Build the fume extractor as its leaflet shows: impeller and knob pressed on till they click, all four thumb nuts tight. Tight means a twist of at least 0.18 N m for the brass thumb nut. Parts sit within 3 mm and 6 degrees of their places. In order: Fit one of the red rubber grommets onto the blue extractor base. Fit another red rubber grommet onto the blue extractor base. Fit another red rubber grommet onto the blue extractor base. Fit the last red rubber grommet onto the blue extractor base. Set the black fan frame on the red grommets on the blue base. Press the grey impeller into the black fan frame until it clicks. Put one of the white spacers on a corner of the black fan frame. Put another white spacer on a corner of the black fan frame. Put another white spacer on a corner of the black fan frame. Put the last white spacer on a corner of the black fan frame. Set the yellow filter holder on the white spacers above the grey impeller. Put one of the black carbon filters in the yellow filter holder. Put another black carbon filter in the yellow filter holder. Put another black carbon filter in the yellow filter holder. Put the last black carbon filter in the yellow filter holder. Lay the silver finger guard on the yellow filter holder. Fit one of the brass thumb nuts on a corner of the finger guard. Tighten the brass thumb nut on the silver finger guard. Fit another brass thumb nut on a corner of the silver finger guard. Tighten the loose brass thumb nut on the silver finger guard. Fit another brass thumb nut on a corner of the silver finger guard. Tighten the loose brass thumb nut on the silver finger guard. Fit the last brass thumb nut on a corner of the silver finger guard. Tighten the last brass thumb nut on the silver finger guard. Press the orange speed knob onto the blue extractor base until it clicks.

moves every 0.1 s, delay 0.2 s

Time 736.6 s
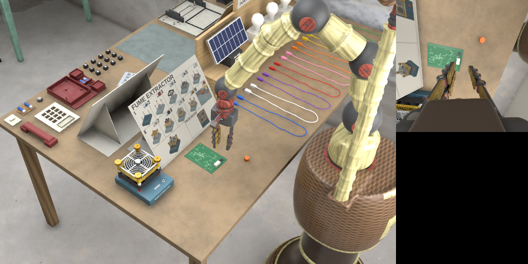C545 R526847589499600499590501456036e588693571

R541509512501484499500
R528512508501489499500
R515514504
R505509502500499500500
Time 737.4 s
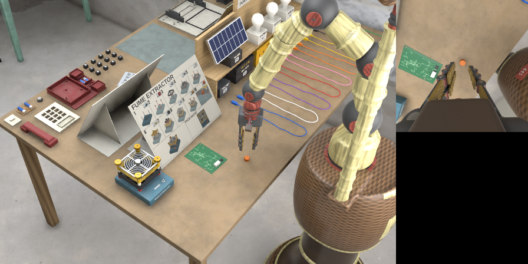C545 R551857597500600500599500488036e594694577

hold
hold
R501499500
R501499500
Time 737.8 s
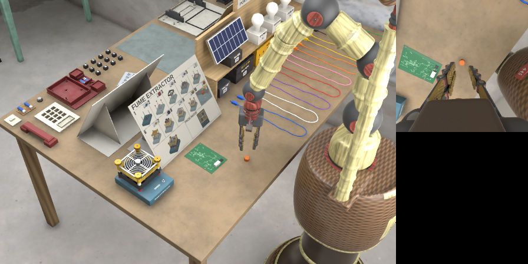C545 R552857597500600500599500487036e594694577

hold
hold
R501506500
R502514500
R502523500
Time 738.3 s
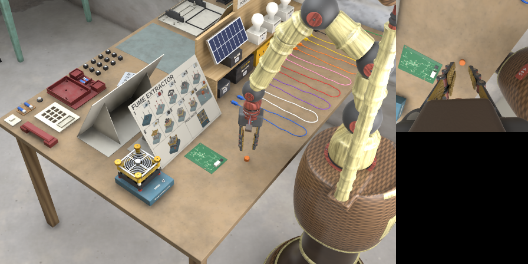C545 R551857597500600500599500487036e594694577

R501527500
R503526499
R502520500
R502513500
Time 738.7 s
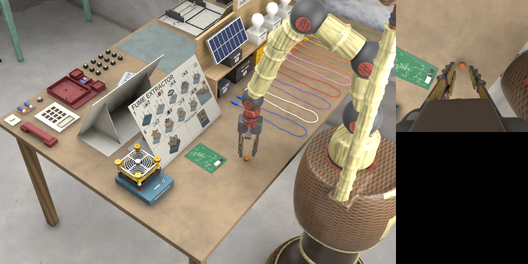C545 R552868597500600500599500487036e587700580

R502507500
R500502500
R501500500
hold
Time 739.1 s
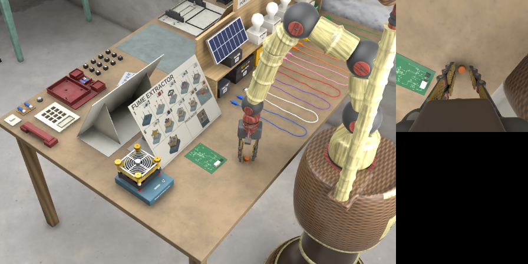C545 R552874597500600500599500487036e583705582

hold
R501498500500500500473
hold
hold
hold
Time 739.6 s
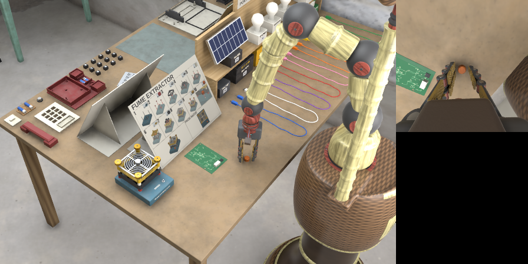C545 R552874597500600500599500487036e583706582

hold
hold
hold
hold
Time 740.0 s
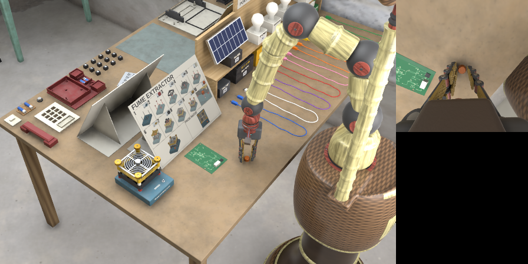C545 R552874597500600500599500487025e583706582

hold
hold
hold
hold
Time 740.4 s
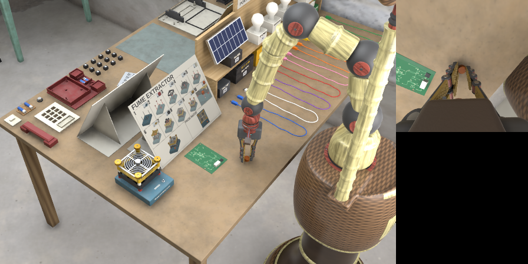C545 R552874597500600500599500487020e583706582

R500490500
R497481498500499500500
R486475494500495500500
R475474489500490500500
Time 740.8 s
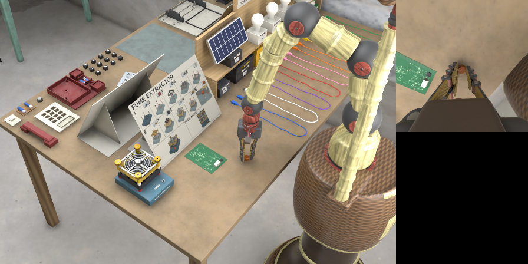C545 R551871597500600500599500488020e583705582

R465477484500486499500
R458480482500485500500
R456481481499484500500
R456481481499484500500
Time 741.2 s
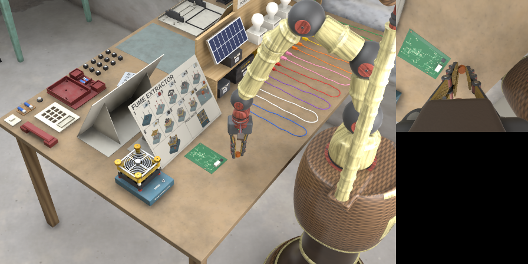C545 R539861591501600501600499504020e584699576

R456480481499484501500
R457481481499484501500
R457481481499484501500
R456481481499484501500
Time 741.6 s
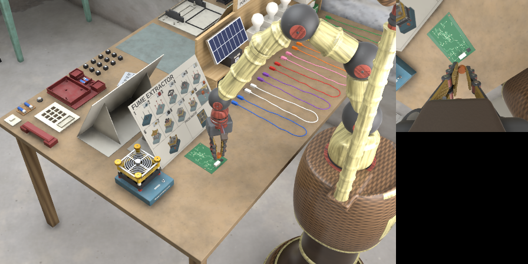C545 R519854582501600501596499528020e579699569

R456481481499485501500
R457481481500485500500
R457480480500484501500
R456480480500484501500
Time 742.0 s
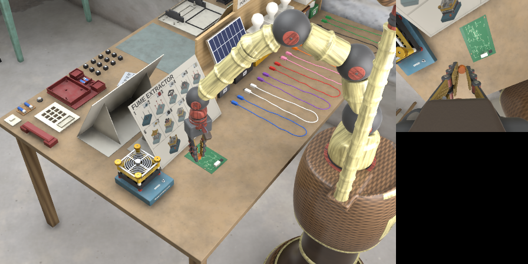C545 R500846574501600500587499549020e573701565

R456482481499484501500
R457485481499484500500
R463493484500486501500
R470502487500488501500
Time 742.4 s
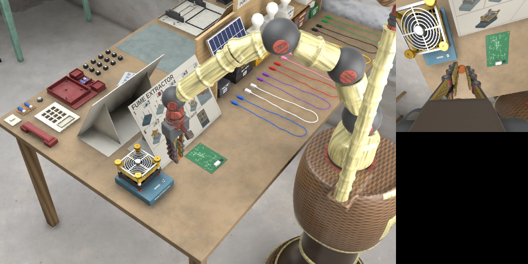C545 R483839566501600500574499567020e565705560

R483515492500493501500
R493525496
R500526499
R502518500
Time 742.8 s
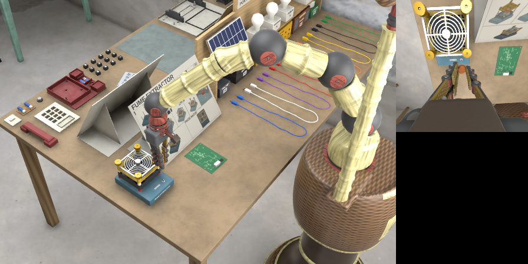C545 R469843560501600501562499579020e556712557

R502508501
hold
hold
hold
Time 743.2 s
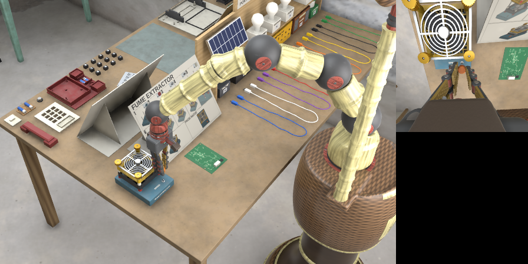C545 R468850560500600500562499579020e553717557

hold
R502506500
R502514500
R503520500
R502519500
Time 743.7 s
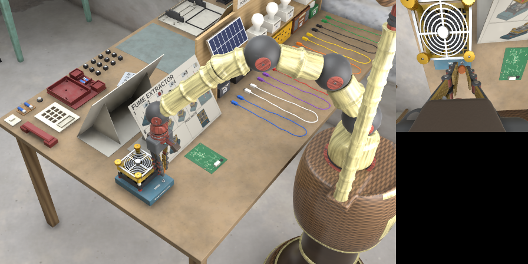C545 R469852560500600500562499579020e553718557

R502515500
R502510500
R502507500
R502505500
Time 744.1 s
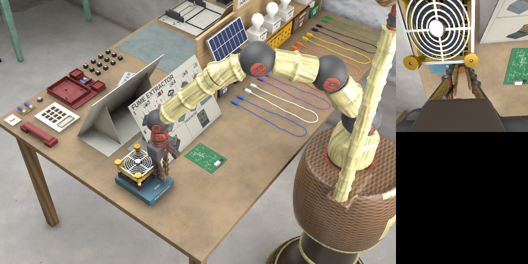C545 R469860560501600500562499579020e550723558

R502503500
hold
hold
hold
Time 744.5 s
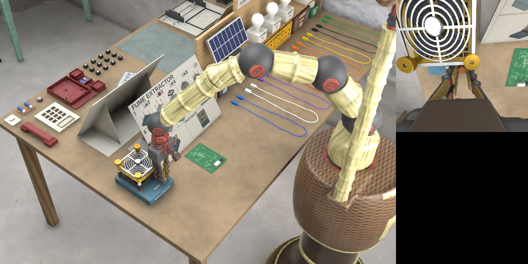C545 R469863560500600500562499579020e549724558

R502500500
R502503500
R501506500
R501506500
R502508500
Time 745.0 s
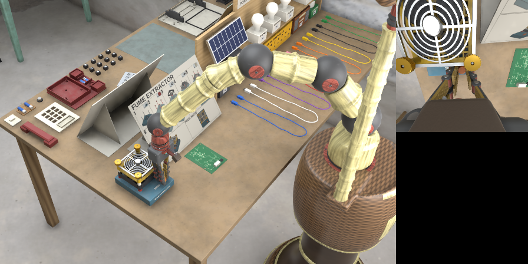C545 R469864560500600500562499579020e549725558

R502511500
hold
hold
R502507499499499500500
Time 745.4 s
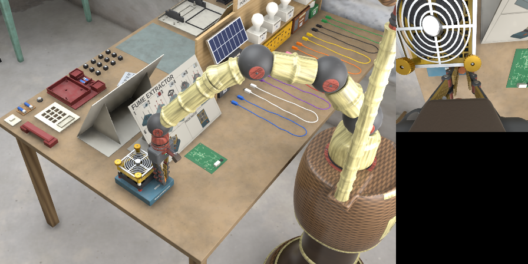C545 R469864560500600501562500579020e548726558

R502503499
R502499499
R502496499
R502495499
